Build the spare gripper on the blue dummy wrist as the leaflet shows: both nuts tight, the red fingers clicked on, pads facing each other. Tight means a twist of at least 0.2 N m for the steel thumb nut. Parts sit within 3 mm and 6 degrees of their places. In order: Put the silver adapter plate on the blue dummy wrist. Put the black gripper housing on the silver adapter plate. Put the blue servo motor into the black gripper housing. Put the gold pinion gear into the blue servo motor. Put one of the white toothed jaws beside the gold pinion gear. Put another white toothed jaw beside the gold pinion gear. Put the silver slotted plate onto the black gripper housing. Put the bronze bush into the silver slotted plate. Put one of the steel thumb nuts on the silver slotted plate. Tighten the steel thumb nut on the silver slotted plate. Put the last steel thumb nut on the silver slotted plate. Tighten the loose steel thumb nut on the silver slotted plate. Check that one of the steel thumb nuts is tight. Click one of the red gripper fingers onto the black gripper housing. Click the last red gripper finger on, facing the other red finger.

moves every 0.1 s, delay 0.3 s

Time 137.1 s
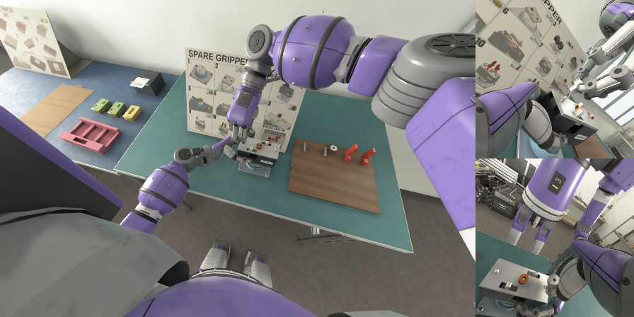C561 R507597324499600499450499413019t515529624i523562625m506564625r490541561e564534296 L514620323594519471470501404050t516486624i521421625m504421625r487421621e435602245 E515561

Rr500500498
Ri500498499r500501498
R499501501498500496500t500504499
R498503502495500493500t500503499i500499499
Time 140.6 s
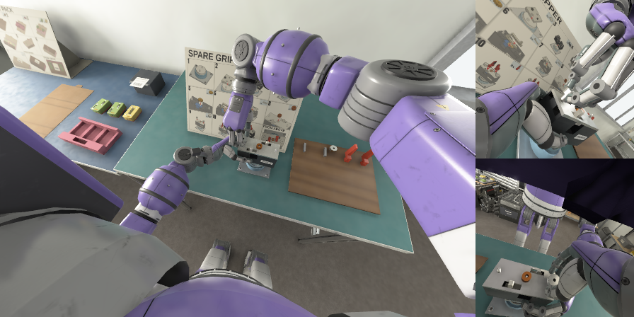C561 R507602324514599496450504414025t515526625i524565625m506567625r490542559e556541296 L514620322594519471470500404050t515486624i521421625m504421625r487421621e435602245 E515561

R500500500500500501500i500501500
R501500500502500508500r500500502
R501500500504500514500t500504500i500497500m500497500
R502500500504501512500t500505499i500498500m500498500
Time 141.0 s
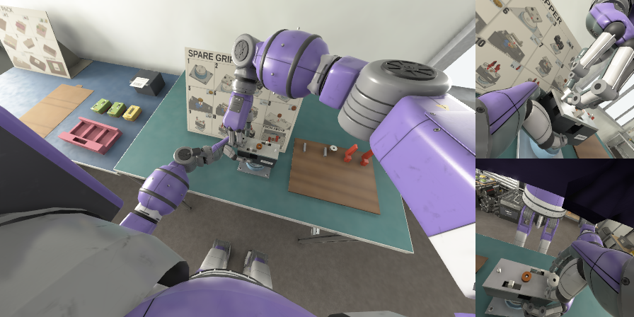C561 R507602324514599496450504414029t515525625i524568625m506569625r490541564e556541296 L514620322594519471470500404050t515486624i521421625m504421625r487421621e435602245 E515561

Rt501514497i499494499m500494498r500500499 L500502500
R499500501500500501500t500501500i500499500m500499500r500499500
Rt501510498i500495499m500496499r500500499
Rt501519494i499492498m500492497r500500497
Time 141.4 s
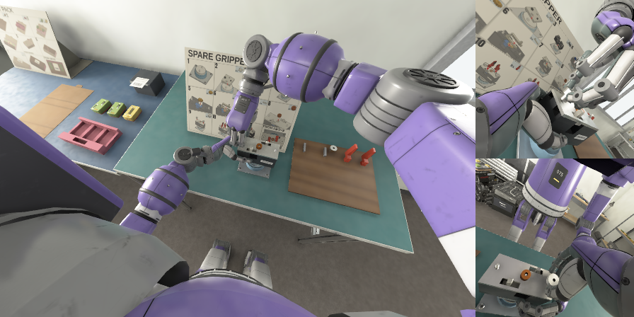C561 R507602324500600501449501414023t515528624i524566625m506567625r490541566e563543295 L514620322594519471471500404050t515486624i521422625m504421625r487421621e435602245 E515561

Rt501522492i499491497m500491496
R500500500500503500500t501519494m500491497r500500497
R499499499500509500500t500516495i499493498m500492498r500500497
R500499499500527500500t500515496m499493498
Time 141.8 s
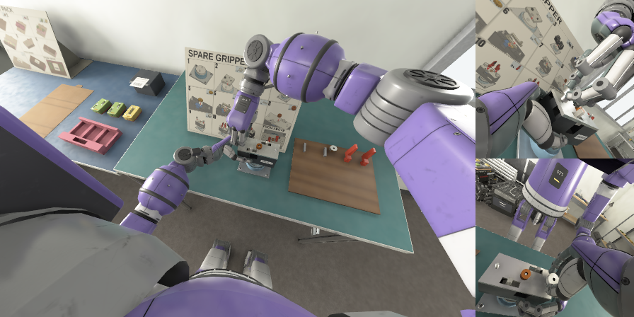C561 R507602324500600500449500414018t516531624i524563625m506564625r490541563e564543295 L514620322594519471471500404050t515486624i521422625m504421625r487421621e435602245 E515561

R500500500500545501500t500513496i499495499m499494498r500501497e544503485
R500500500500555501500t501511497i499497499m500496498r500501497
R500499500500555501500t502507498i499498500m500498499
R500500500500552501500t502506498r500501498e539493481
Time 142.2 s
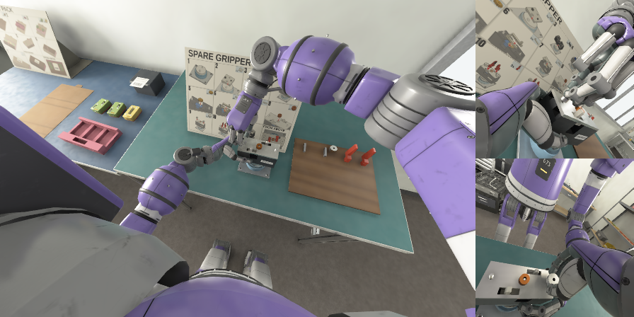C561 R507602324501600500428501430017t514530624i524563625m506564625r490541560e569544293 L514620322594519471471500404050t515486624i521422625m504421625r487422621e435602245 E515561

R500500501500547501500t502505499i500499500r500501500
R500500500500543501500
R500500500499542501500t502506499i499497499r500500501e515494492
R500500499499540501500i499497499
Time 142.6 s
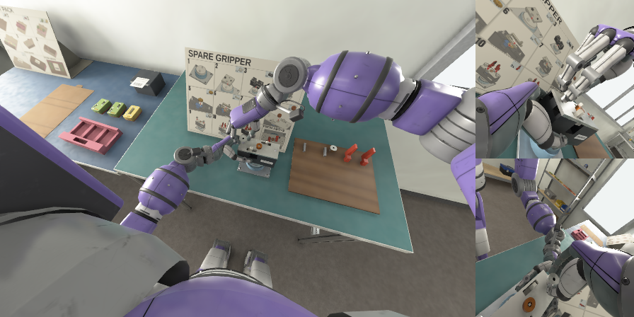C561 R507602325501600501400501499019t514530624i524564625m506565625r490542557e588543285 L514621323594519471471500404050t515486624i521422625m504421625r487421621e435602246 E515561

R499500499500543501500
R499500500500546500500
R500500501500550500500
R500500501500554500500
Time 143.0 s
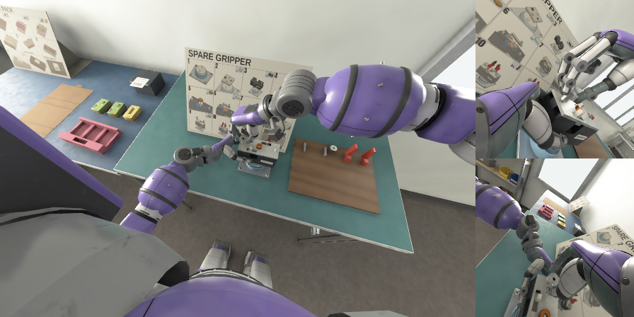C561 R507602324501600500417501556018t515531624i524564625m506565625r490542558e594541282 L514620322594519471470500404050t515486624i521422625m504421625r487422621e435602245 E515561

R500500501501557500500
R500500501500558499500e454522516
R500500501500559499500t501503499i500498499m500498499
R500500501500558499500t500501500i500499500m500499500e447507517
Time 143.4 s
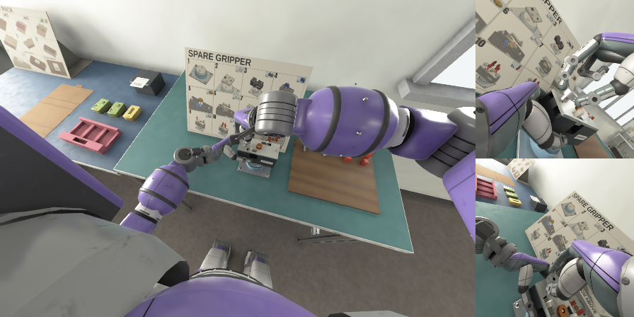C561 R507602324499600499474500597019t515531624i524564625m506565625r490542558e589550282 L514620323594519471471500404050t515486624i521422625m504421625r487421621e435602245 E515561

R500500500499549499500t500499500i500501500m500501500e455496515
R501499500499532498500i500502500m500502500e471489512
R501500500499507498500t501498500i500503500m500503500e493488507
R501500500500478499500i500503500m500503500
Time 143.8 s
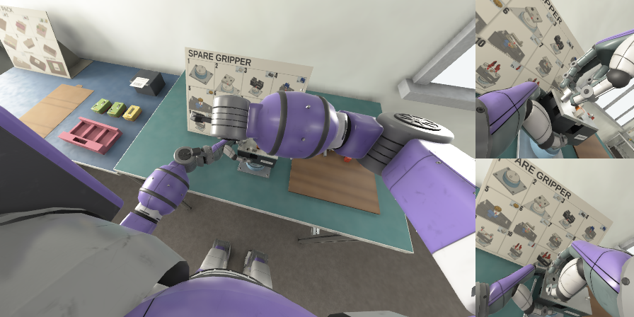C561 R506602324498600501553500585020t515529624i524564625m506565625r490542558e570558288 L514620323594519471470500404050t515486624i521422625m504421625r487421621e435602245 E515561

R501500500500457499500m500501500e537480497
R501500500500449499500t500498500r500499502
R501500500499448500500r500499505e545478488
R500500500499447500500r500499505
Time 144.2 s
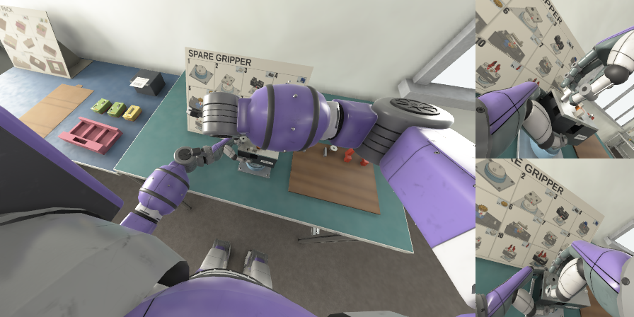C561 R506602324500600500550500587025t515527625i524567625m506568625r490542558e567553291 L514620322594519471470500404050t515486624i521422625m504421625r487421621e435602245 E515561

R500499500500448500500r500499505e538479485
R501500500500447501500
R501500500499449501500r500499503
R501500500500456501500e510473498 Lt499463490i500521496r501505500
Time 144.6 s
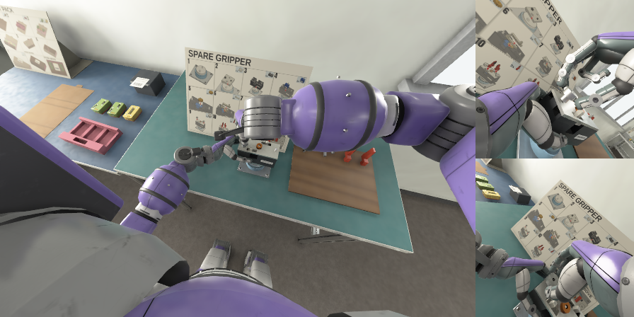C561 R506602325501600500478500597027t515526625i524568625m506568625r490541563e584544287 L514620323594519471470500404050t515486624i521422625m504421625r487421621e435602246 E515561

R500499501500462501500r500500501
R501499502500465501500
R501499503500466501500e495497503
R500499503500466500500e495520501
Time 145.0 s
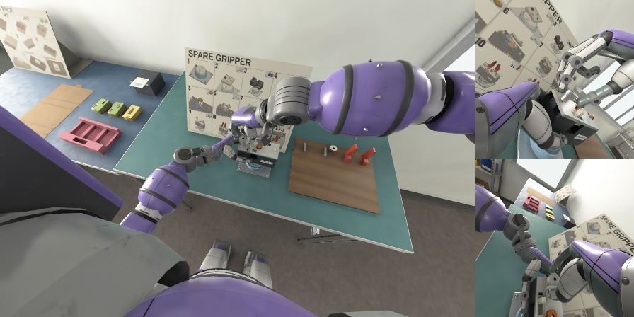C561 R507602324501600500421501562027t515526625i524568625m506568625r490540566e593534284 L514620322594519471471500404050t515486624i522422625m504421625r488421621e435602245 E515561

R499500501500463500500e491540500
R499501500500457500500e482539505
R500501500500450500500
R500500500500447500500
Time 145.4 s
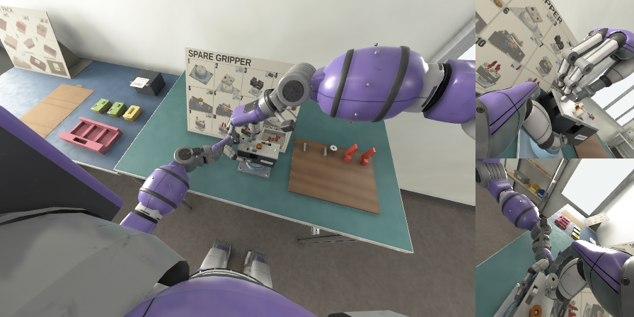C561 R507602325501600500401501517027t515526625i524568625m506568625r490540566e591532285 L514621323594519471471500404050t515486624i522422625m504421625r488421622e435602245 E515561

R500499501500447500500t500504500i500496500m500496500
R500500501500447499500t500506499i500498500m500498500e448496519
R499500501500454499500t500501500i500499500m501500500
R499500501500471499500t500503499i500499500m500499500
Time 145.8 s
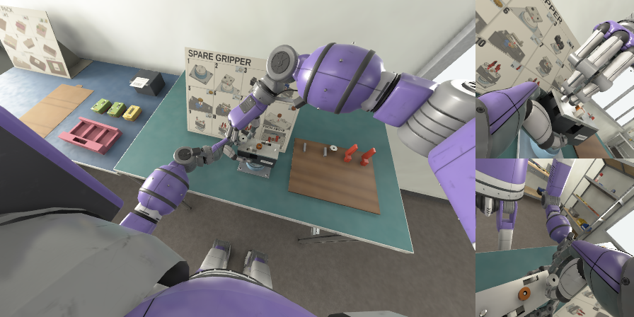C561 R507602324499600500414500449027t515526625i524568625m506568625r490540566e581544289 L514620322594519471471500404050t515486624i522422625m504421625r488421622e435602245 E515561

R500501500501487499500t501513496i499494498m500494498r500500498
Rt502523493i498489497m499489496r500500497
Rt502523492i498490497r500500497
R500500500500500499500t501520493i499492498m500493497r500500497
